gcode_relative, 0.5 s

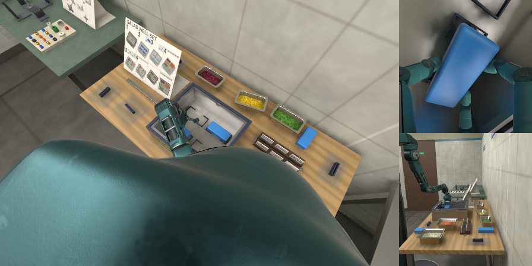R 349 315 67, -21 3 -98, -96 18 21, 65, tips 0 -48 152, 32 18 151, -32 18 151. Base. Camera 82 30 879, 35 20 -91, 49 -87 0

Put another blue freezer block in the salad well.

G91 G1 X-0.2 Y-0.3 Z-8.7 A0.0 B0.0 C0.0 S50.1
